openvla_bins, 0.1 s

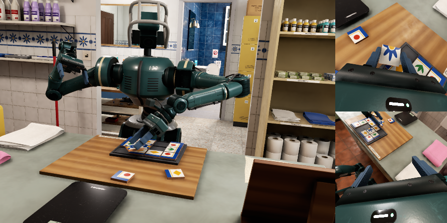R -421 -151 1254, 36 78 -52, -68 -16 -72, 110. L -115 112 981, -72 67 -17, -38 -17 91, 54. Base. Camera 413, 5 -97 -23

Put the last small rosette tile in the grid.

128 128 128 128 128 128 255 136 127 135 127 142 131 111 128 128 128
